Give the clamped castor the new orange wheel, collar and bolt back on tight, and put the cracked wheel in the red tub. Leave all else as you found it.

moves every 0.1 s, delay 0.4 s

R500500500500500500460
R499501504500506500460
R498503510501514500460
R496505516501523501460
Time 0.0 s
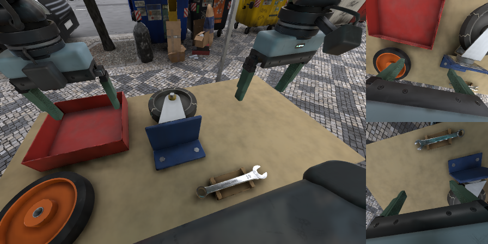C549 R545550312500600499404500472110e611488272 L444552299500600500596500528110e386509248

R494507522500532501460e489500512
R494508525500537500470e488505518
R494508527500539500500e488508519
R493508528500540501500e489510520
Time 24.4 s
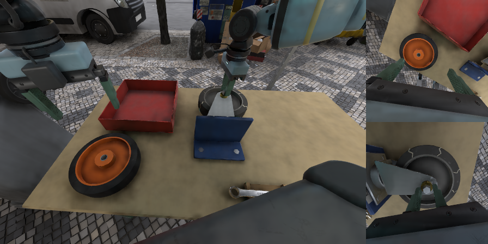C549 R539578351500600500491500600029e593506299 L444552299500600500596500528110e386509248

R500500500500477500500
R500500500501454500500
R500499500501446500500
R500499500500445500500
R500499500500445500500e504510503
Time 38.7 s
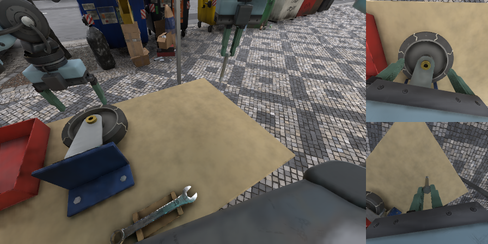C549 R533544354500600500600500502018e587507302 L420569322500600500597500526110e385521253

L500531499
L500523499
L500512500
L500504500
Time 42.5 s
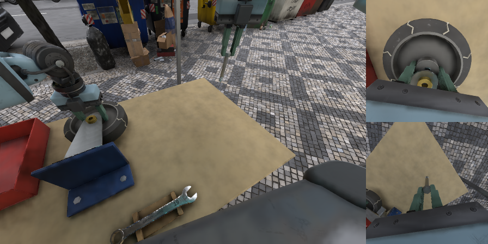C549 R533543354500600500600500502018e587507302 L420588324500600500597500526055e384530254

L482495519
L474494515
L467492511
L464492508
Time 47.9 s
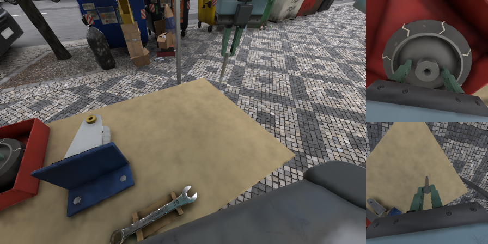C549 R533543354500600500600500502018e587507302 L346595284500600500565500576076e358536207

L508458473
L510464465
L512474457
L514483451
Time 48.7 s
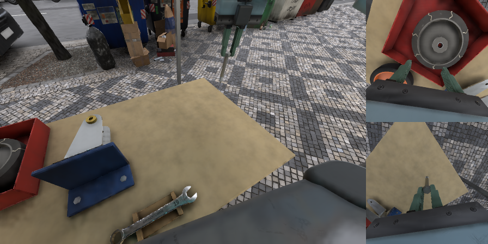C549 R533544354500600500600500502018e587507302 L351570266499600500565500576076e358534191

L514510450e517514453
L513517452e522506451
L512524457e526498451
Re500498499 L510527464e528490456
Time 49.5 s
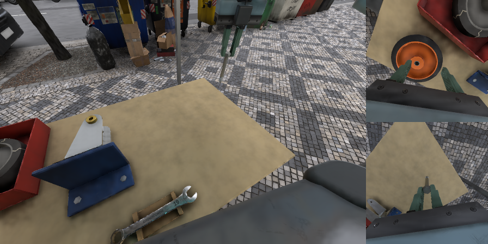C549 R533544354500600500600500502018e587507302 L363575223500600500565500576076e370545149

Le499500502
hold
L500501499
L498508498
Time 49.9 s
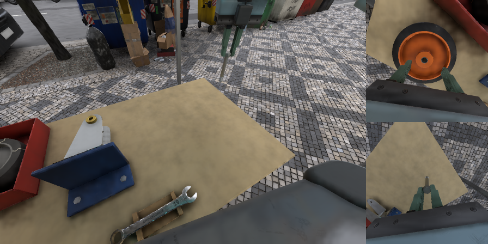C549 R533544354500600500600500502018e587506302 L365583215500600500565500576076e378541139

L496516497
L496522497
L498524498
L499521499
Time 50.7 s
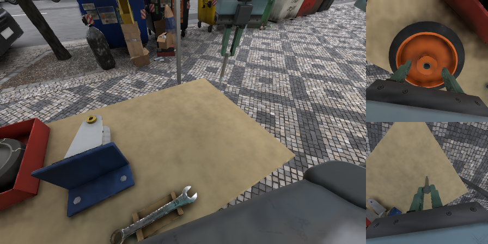C549 R533543354500600500600500502018e587506302 L364592214500600500565500576076e379541137

L500500500500500500460
L500500500500500500460
L500500500500500500460
L500500500500500500460
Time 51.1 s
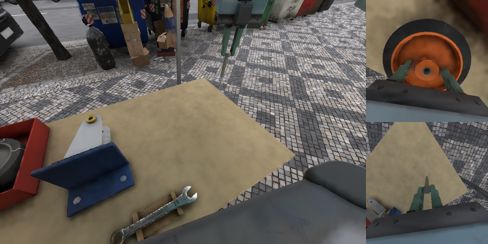C549 R533543354500600500600500502018e587506302 L364596214500600500565500576076e379541137

L500500500500500500490
L500500500500500500490
L500500500500500500490
hold
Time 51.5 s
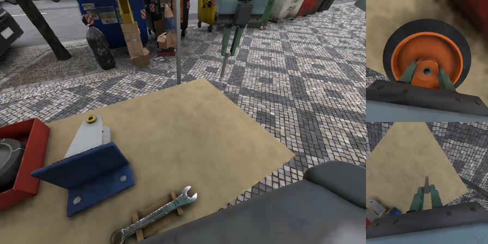C549 R533543354500600500600500502018e587506302 L364596214500600500565500576052e379541137

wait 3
L500489500
L500478500
L500466501
L501455501500500501500
L501457504
L500465508500501501500
L501476516501502500500
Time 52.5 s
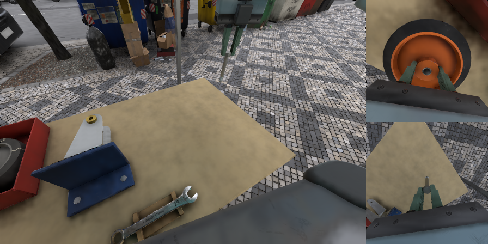C549 R533543354500600500600500502018e587506301 L364591213501600499565500576052e380541137

L502484525501503500500
L503491536500504500500
L504494545500506501500
L505495550500506501500
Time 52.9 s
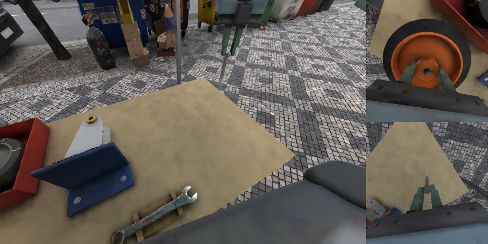C549 R533543354500600500600500502018e587506302 L364576216500600499566501575052e377539140

L505495552501506500500
L505496553501507500500
L505495554500507500500
L505495554500506500500e489503556
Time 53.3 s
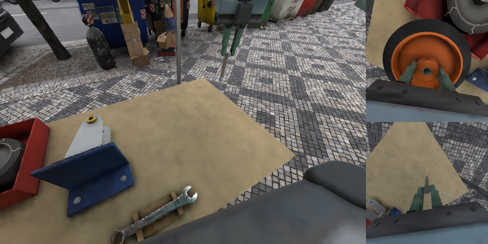C549 R533543354500600500600500502018e587506301 L366574233500600499571501570052e367538155

L505495553501506500500e494499555
L504495553501507501500e499500554
L505494553501507501500e502499552
L505495554501506500500e506498551
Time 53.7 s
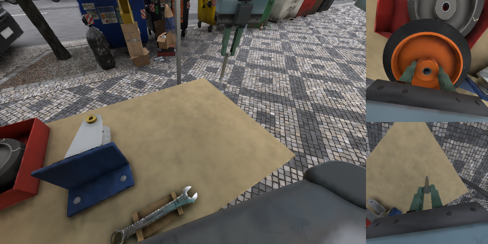C549 R533543354500600500600500502018e587506301 L368575256500600499578500563052e359539179

L505494554501506500500e510498552
L507494553500506500500e514497552
L510494552500507501500e518494552
L514494551501507501500e521493549
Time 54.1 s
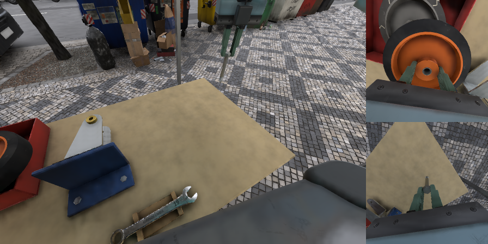C549 R533544354500600500600500502018e587506301 L370575280500600499584500555052e358540203

L518493551502506501500
L523493548501506500500
L526493546501507500500
L526493543501506500500
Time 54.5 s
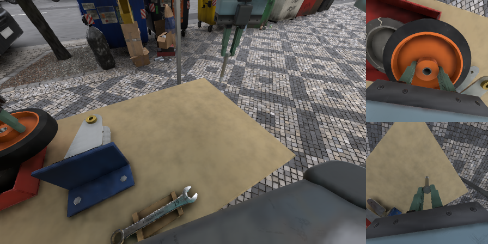C549 R533544354500600500600500502018e587506301 L374575303500600499589501546052e364539226

L523493539501505501500
L519495531501505501500
L514499523501504501500
L507506514501504501500
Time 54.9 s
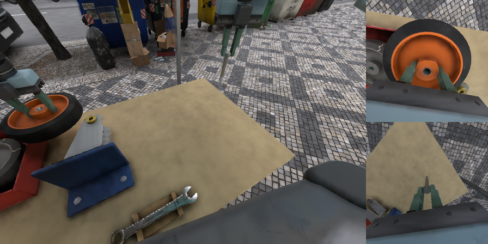C549 R533544354500600500600500502018e587506301 L384576324501600499593500537052e376537246

L503514507501504500500
L502518502500503500500
L503516499500502500500
L511508497500502500500
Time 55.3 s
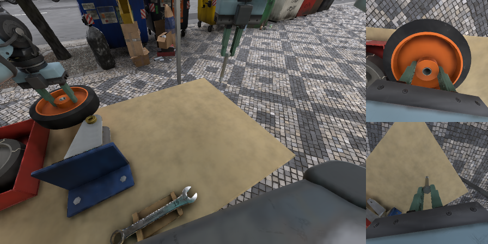C549 R533544354500600500600500502018e587506301 L392578337500600499595500531052e390536259

L518501496
L527496496
L533495495
L535494495
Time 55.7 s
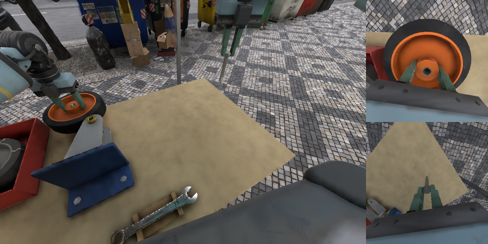C549 R533544354500600500600500502018e587506301 L394587338500600500596500527052e392540261

L533494495
L527495495
L520495496
L510494498
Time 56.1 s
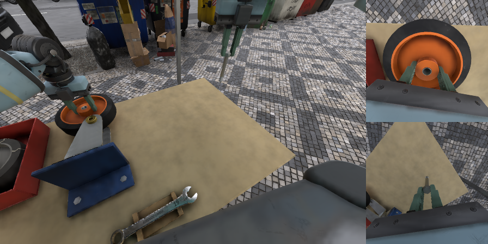C549 R533544354500600500600500502018e587506301 L406588336500600500596500527052e391542260

hold
hold
hold
hold
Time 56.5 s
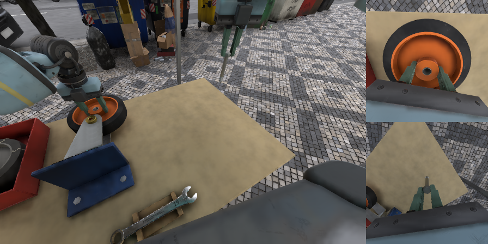C549 R533544354500600500600500502018e587506301 L417588335500600500596500526052e392543261

L501494499
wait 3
L502494494
L504493488501500501500
L505494483
L505495482
L505495483
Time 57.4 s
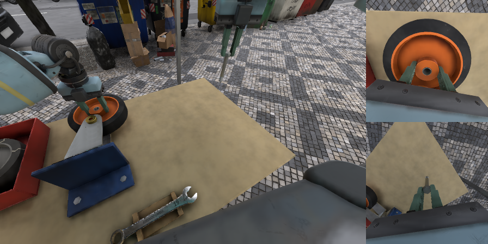C549 R533544354500600500600500502018e587506301 L417588334500600500596500526052e392543261

L505495484
L504496488
L502497492
hold
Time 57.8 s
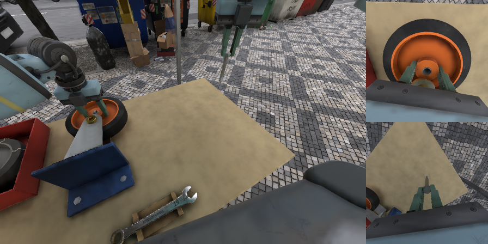C549 R533544354500600500600500502018e587506301 L419587328499600501596501526052e387544257

hold
hold
L501500498500500500540
L501500498500500500540
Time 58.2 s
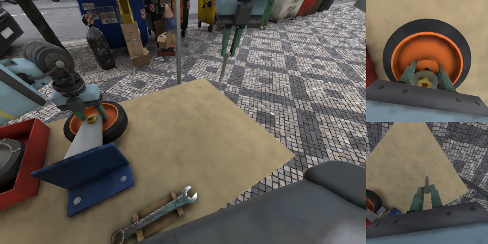C549 R533544354500600500600500502018e587506301 L420588324499600501596500526052e384545255

L501500498499500500540
L500502499499500500540
L500503500500500500527
L500502500500500500500
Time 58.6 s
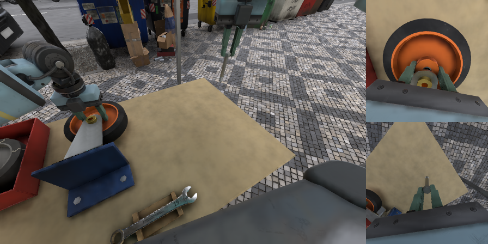C549 R533544354500600500600500502018e587506301 L420588323500600501596500526061e384545255

hold
hold
L500500498
L502499492
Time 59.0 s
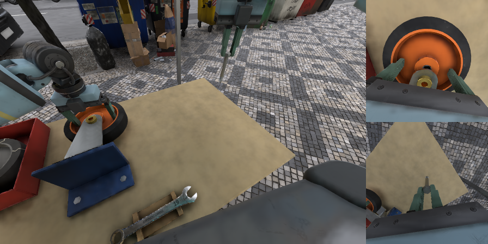C549 R533544354500600500600500502018e587506301 L420588323500600501596500526110e384545255

L504498485
L504499484
L503500486
L503500487
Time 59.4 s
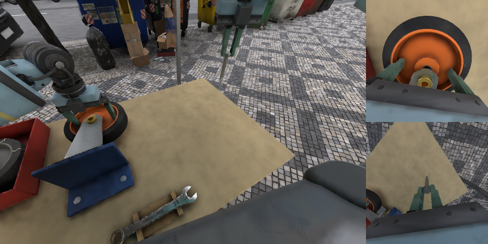C549 R533544354500600500600500502018e587506302 L420588322499600500596500526110e384545255

L504500486
L504500487
L503500489
L502500494
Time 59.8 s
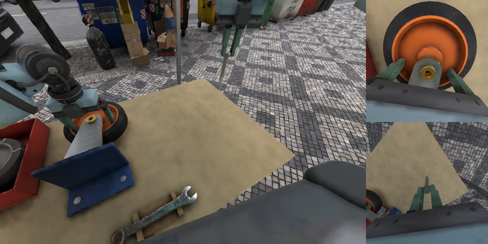C549 R533544354500600500600500502018e587506301 L422587316499600501596500526109e381545251

hold
hold
L498500508
L496500517
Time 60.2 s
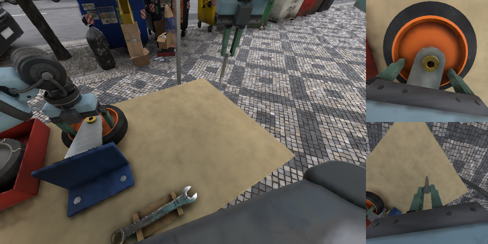C549 R533544354500600500600500502018e587506302 L423587312499600501596500526109e378546249

L494500522
L494500522
L495500519
L496500514
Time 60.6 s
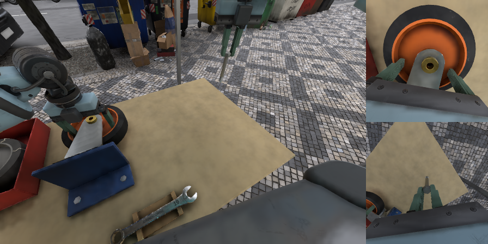C549 R533544354500600500600500502018e587507302 L422587314500600501596500526110e379546250

L497499510
L497499508
hold
hold
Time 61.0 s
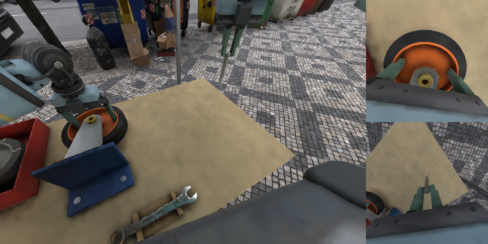C549 R533544354500600500600500502018e587506302 L420587323500600500596500526110e383545254

hold
L502500492
L505500483
L507500477
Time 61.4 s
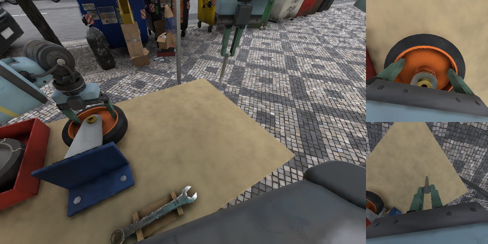C549 R533544354500600500600500502018e587506302 L419587325500600500597500526109e385545256

L506500477
L505500481
L504500485
L503500489
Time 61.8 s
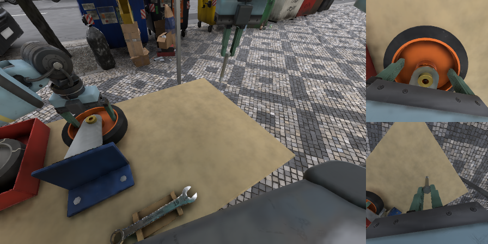C549 R533544354500600500600500502018e587506302 L421587320499600501596500526110e383545254

L502500492
hold
hold
hold
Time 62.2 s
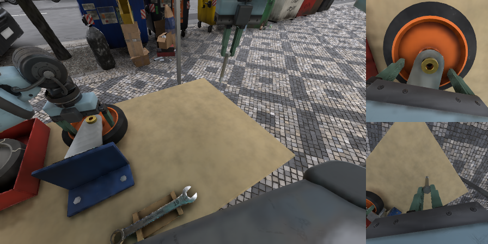C549 R533544354500600500600500502018e587506302 L423587313499600501596500526109e379546249

L498500508e504495505
L496500517
L494500522
L494500523
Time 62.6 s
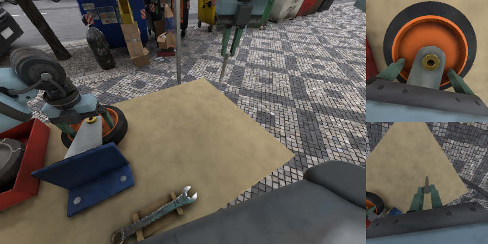C549 R533544354500600500600500502018e587506302 L423587311499600501596500526109e378546248

L494500520
L496500514
L497500510
L498500508
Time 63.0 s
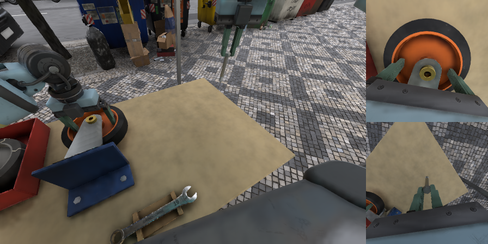C549 R533544354500600500600500502018e587506302 L421587319500600500596500526110e381545252

L498500506
hold
hold
hold
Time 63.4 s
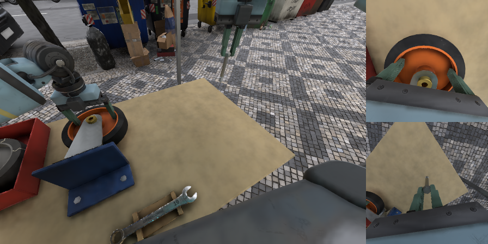C549 R533544354500600500600500502018e587507302 L420587324500600500597500526109e384544255

L502500492
L505500483
L506500477
L506500476
L505500480
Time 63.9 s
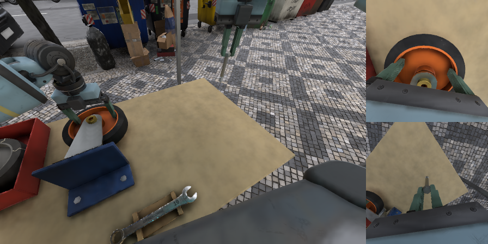C549 R533544354500600500600500502018e587506302 L419587325500600500597500526109e385544256

L504500485
L503500490
L502501492
L502501494
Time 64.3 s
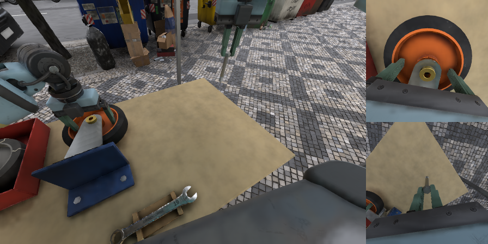C549 R533544354500600500600500502018e587507302 L422587317499600501596500526110e380545251

hold
hold
L498501507
L496501516
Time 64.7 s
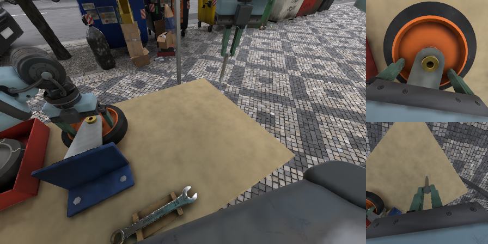C549 R533544354500600500600500502018e587506301 L423587312499600501596500526109e378545248

L494500521
L494500522
L495500518
L497500513
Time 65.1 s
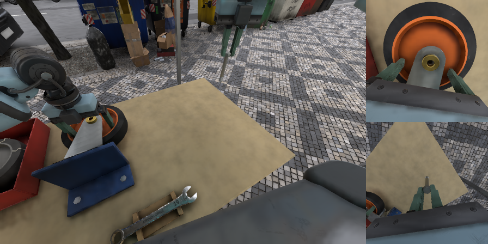C549 R533544354500600500600500502018e587507302 L423587313500600501596500526110e378545249

L498499509
L498499507
hold
L499500503
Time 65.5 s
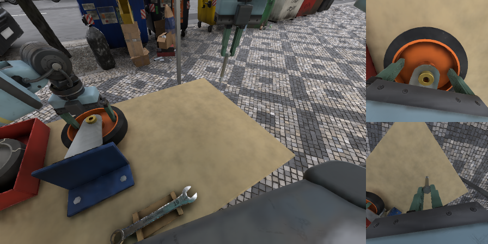C549 R533544354500600500600500502018e587506302 L420587321500600500596500526110e383545254

hold
hold
R501500499500498500500 L501495496
R503500497500495500500 L502488492
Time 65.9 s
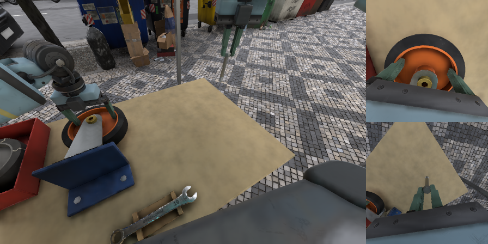C549 R533544354500600500600500502018e587507302 L420587324500600500597500526109e384544255

R505500495500492500500 L502475493
R506500494500491500500 L502464496e501476501
R505500495500491500500 L503456497e502465500
R505500496500492500500 L503455497e503462500
